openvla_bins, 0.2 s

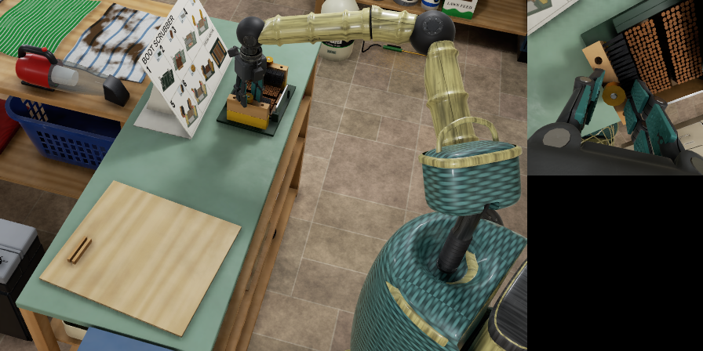R -44 -242 1950, -5 66 75, 86 -35 37, 40. Camera 1417, 5 -66 -75

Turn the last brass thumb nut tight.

128 128 128 128 129 129 0
